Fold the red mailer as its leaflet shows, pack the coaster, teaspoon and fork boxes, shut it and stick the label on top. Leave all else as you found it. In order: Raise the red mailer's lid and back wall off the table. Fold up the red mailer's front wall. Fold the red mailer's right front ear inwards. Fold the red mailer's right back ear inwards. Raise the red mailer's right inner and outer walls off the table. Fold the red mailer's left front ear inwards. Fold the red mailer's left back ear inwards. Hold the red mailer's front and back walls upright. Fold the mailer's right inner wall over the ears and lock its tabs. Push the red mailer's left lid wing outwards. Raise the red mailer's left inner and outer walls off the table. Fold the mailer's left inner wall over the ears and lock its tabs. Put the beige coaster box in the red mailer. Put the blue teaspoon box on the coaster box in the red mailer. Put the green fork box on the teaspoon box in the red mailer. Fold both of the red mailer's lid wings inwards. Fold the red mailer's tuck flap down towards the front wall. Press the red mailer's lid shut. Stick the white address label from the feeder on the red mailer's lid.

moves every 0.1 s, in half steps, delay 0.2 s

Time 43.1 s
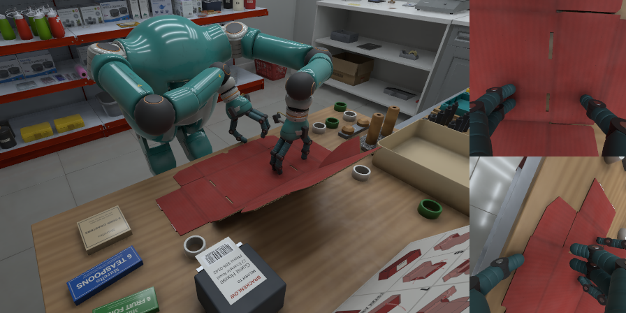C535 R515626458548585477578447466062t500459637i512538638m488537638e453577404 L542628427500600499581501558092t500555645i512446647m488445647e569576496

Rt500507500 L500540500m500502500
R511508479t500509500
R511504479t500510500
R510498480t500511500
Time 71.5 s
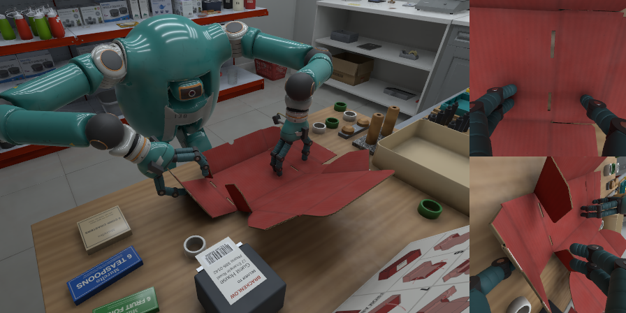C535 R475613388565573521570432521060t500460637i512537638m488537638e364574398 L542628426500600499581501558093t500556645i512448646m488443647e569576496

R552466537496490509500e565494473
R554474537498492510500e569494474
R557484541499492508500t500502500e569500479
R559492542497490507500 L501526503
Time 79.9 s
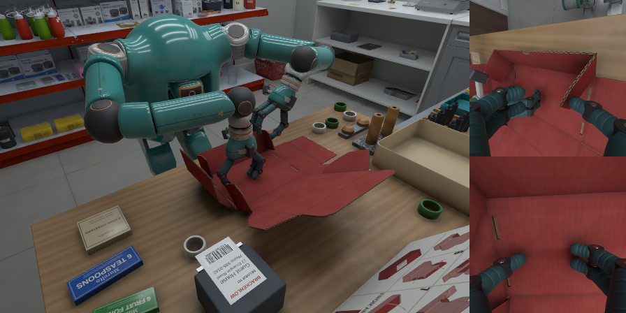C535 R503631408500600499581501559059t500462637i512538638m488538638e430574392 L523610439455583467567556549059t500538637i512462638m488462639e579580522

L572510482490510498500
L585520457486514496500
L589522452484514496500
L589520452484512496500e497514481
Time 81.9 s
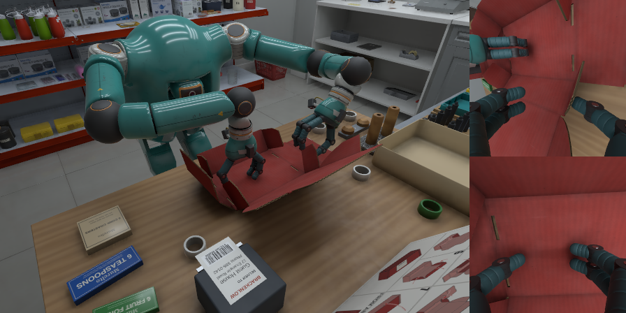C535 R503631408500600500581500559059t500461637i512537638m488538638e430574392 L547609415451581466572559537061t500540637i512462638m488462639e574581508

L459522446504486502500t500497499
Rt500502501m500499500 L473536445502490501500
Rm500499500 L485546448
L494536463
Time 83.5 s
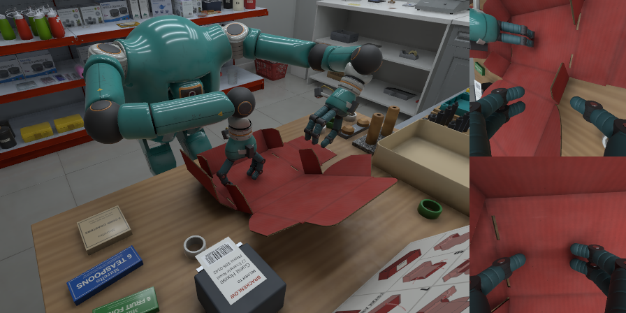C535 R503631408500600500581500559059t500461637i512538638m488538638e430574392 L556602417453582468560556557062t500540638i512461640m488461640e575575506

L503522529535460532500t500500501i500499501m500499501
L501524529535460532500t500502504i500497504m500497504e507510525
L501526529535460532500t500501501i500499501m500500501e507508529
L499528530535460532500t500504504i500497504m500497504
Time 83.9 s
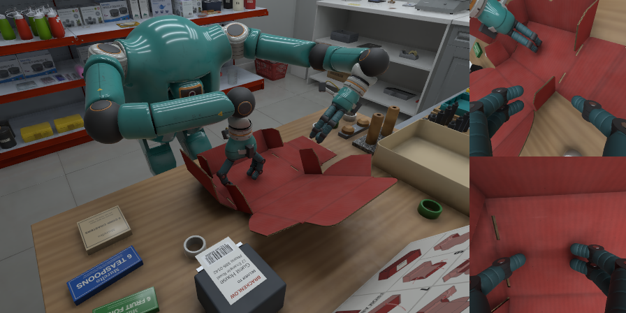C535 R503631408500600500581500559059t500461637i512538638m488538638e430574392 L557605425443578473527549583066t500542641i512459642m488459642e576577511

L499526528535460532500t500501502i500500502m500500502
L500526530535460532500t500504502i500497502m500496502
L501526529535462532500t500501501i500499501m500499501
L500524526532466528500t500503501i500497501m500497501
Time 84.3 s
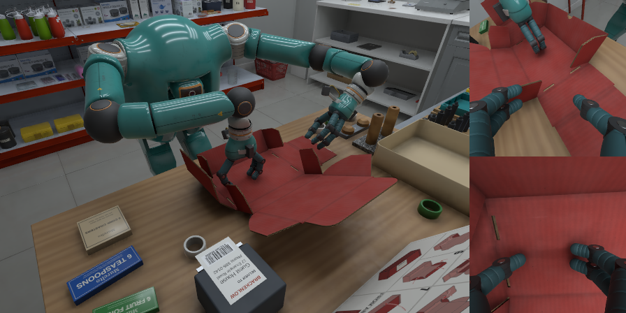C535 R503631408500600500581500559059t500461637i512538638m488538638e430574392 L557610432433570473490527596072t500545645i512456646m488456646e578579518

L500522522527470524500t500502500m500498500
L501514513517480516500i500498500
Rm500501500
L501502498
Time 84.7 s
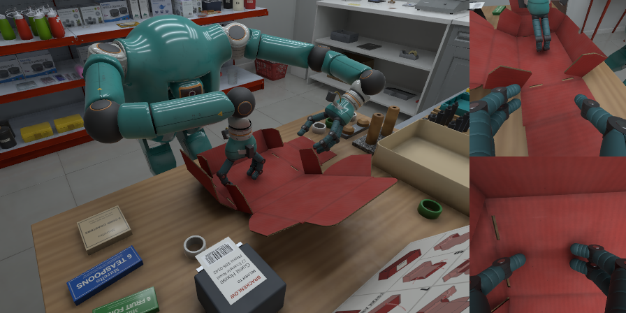C535 R503631408500600500581500559059t500461637i512538638m488537638e430574392 L556615437427562470464502593078t500548646i512453647m488453647e579582525

Rt500502502
hold
hold
Rm500499500
L503504497
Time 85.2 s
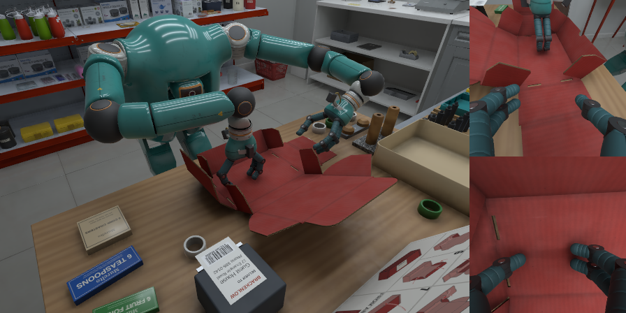C535 R503631408500600500581500559059t500462637i512538638m488538638e430574392 L556615438427562470462500593079t500548645i512452647m488453647e579583526

Rt500502501
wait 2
Lt500501500i500499500m500499500
Lt500512500i500488500m500488500
Lt500531495i500471496m500469495
Lt500542487i500455487m500459489
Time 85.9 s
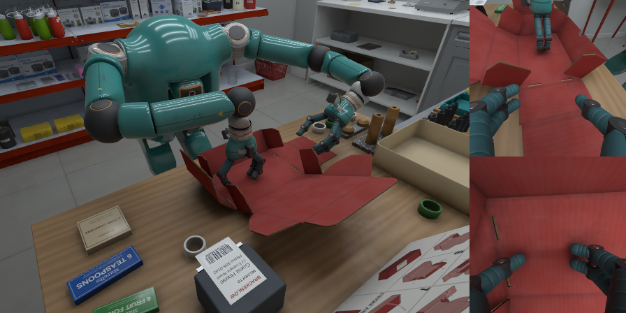C535 R503631408500600500581500559059t500462637i512538638m488538638e430574392 L556615438427562470462500593079t500549645i512452647m488453647e579583526

Lt500538482i500458482m500461484
Lt500524485
Lt500513491m500485490
Ri500503501
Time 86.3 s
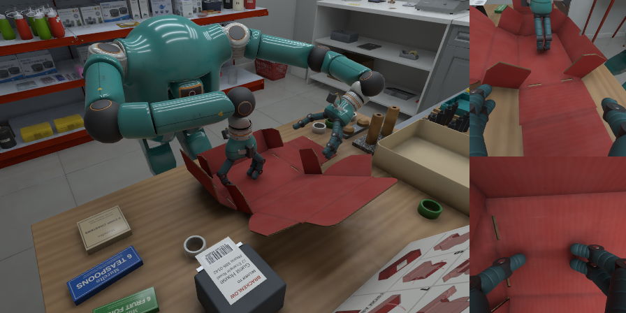C535 R503631408500600500581500559059t500462637i512538638m488538638e430574392 L556615438427562470462500593126t500589635i512410637m488412638e579583526

hold
Lt500502497
L505506493
Ri500503502 L517524481502504496500
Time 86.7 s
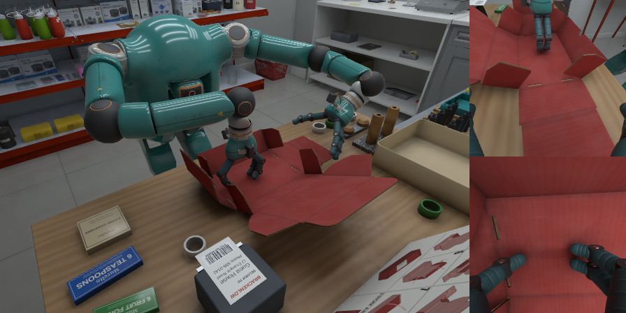C535 R503631408500600500581501559059t500462637i512538638m488538638e430574392 L556615438427562470462500593126t500601627i512398629m488399629e579583526

L525540467502510494500
Rm500501500 L523544460502510494500
L514540456502508496500
L495532450498504504500
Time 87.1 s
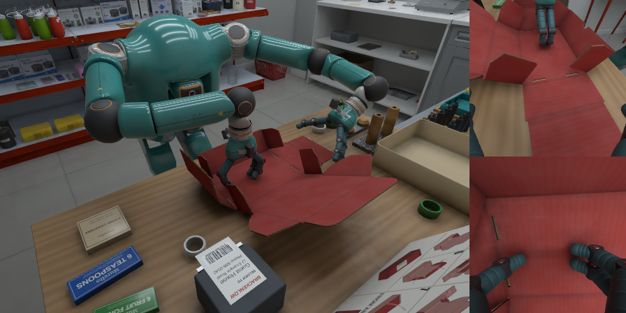C535 R503631408500600499581501559059t500462637i512538638m488537638e430574392 L559619434427563473466500594126t500601626i512398629m488399629e577585520

L476524449499500508500
L463516454499496508500e485510472
L454510470498492506500
L452506500498494506500
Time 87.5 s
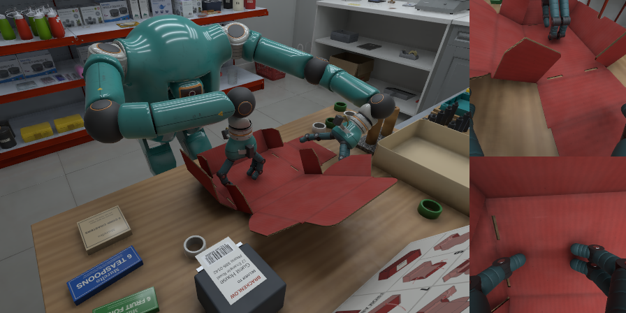C535 R503631408500600499581501559059t500462637i512538638m488538638e430574392 L558626424425562476469500595126t500601626i512398629m488399629e572588506

L457502525498494506500
L462502540
L461500547498496504500
Rm500500501 L460502550498496504500
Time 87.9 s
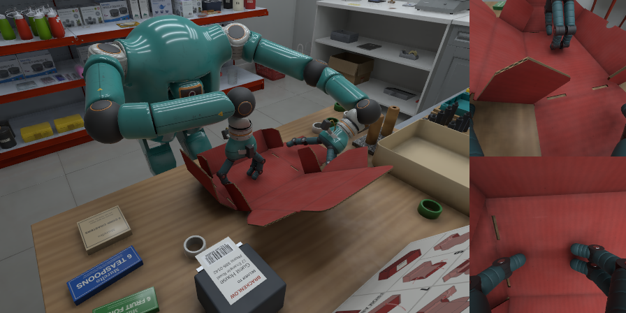C535 R503631408500600500581501559059t500462637i512538638m488538638e430574392 L548627423424558471465500594126t500601626i512398629m488399629e573591512

L463502543498492504500
Ri500502503 L467502521499484502500
L471502503499476502500e508490542
L473502493501470503500
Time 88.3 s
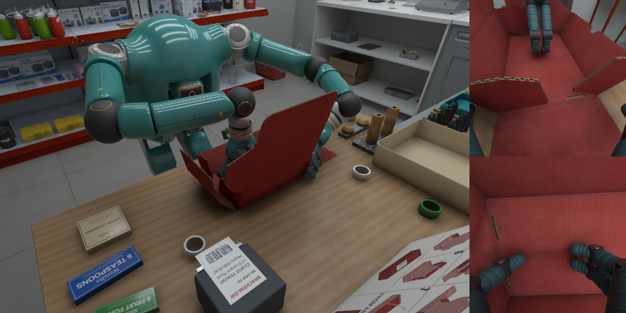C535 R503631408500600500581501559059t500461637i512538638m488538638e430574392 L540627433425557467460500592126t500601626i512398628m488399629e577592526

Ri500503502 L479502489501474503500t500494505m500507504
L492502488500486500500t500488511i500501501m500513509
L502502486t500500501m500513508
Rt500503500m500501500 Lt500503498m500511508
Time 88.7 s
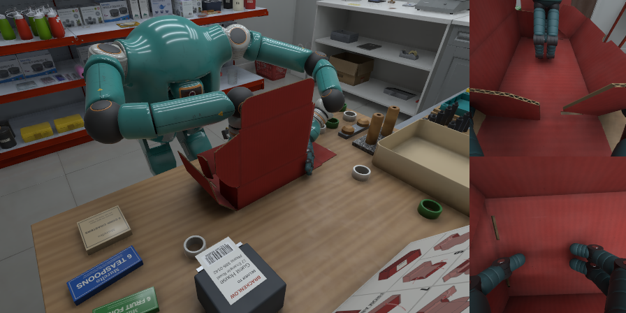C535 R503631408500600500581500559059t500461637i512537638m488537639e430574392 L535627432432556452442500582126t500601626i512397628m488400630e578590534

Lt500495503i500506505m500500499
L499502493t500484510i500511508m500503501
Ri500504502 Lt500476514i500516512m500509505
Rm500501500 Lt500480511m500511506
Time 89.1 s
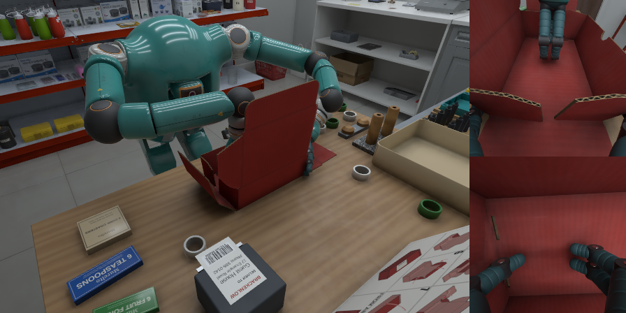C535 R503631408500600500581500559059t500461637i512537638m488537638e430575392 L535627431434556450440500580126t500600628i512397628m488409636e578590534

L498502495500502500500t500484509i500516510m500514507
Rt500504501 Lt500485507i500516509m500515506
hold
Lt500485507m500515506
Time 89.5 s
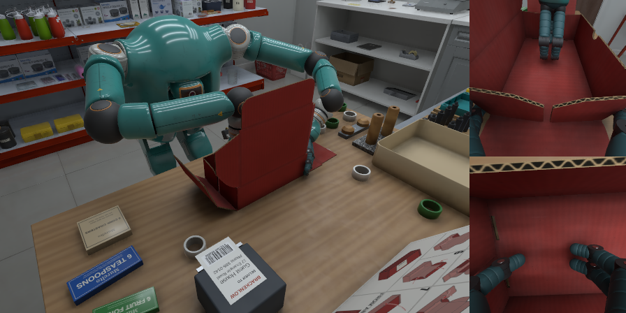C535 R503631408500600500581500559059t500461637i512537638m488537638e430575392 L535627431433556451440500580126t500588636i512403633m488411637e578590534

L498504495i500512507
Rm500501500 L505504498
Rt500504501i500504502 L510504502
Rm500501500 Li500510506m500516507
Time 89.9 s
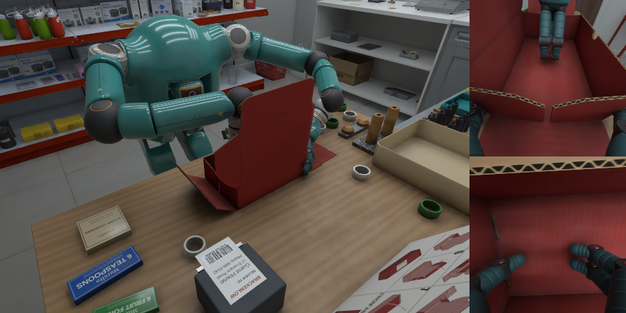C535 R503631408500600500581500559059t500461637i512538638m488538638e430575392 L536627431433556451440500580126t500588636i512406634m488413637e578590534

hold
Rm500499500
hold
hold
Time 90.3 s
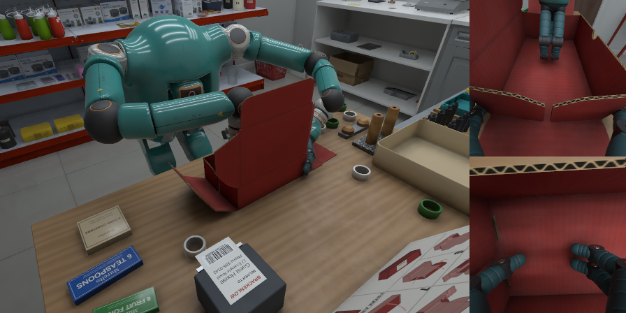C535 R503631408500600500581500559059t500462637i512538638m488538638e430574392 L536627431433556451441500580126t500588636i512407634m488413637e578590534

Li500509506m500517508
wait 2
R502478501
R502430501i500503502
R503392499t500499500i500499500 Lm500519508
R494388498501500498500t500497500m500501500 L504504500
R474400485509500489500t500496500i500497499m500501501e457452489
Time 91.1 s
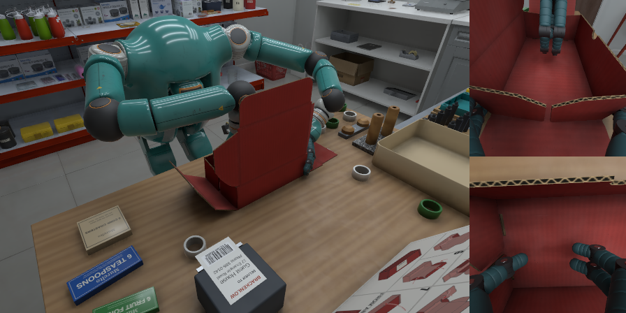C535 R503624408500600500581500559057t500465638i512541640m488538638e431571392 L536627431433556451441500581126t500588636i512408635m488414638e578590534

R452414469517500479500t500497501i500499500
R430432454524500469500m500501501
R416452448527500466500 Lm500520508
R408476440525502467500
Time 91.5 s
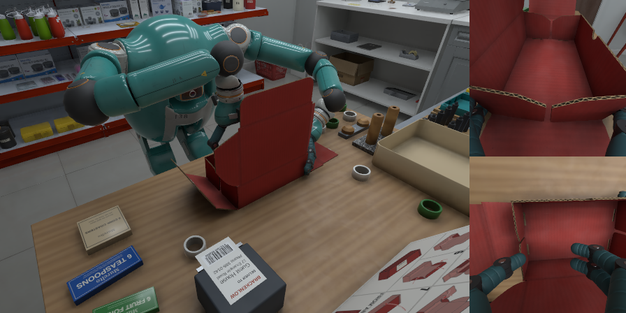C535 R498602405508599506580490559060t500461638i512539639m488539639e421561389 L537627431433556451441500581126t500588636i512408635m488414638e578590534

R409498438520504472500 Li500507504
R409516436518506477500
R410524435516506478500e383504532
R414536436516504478500e399498536 Lm500521509
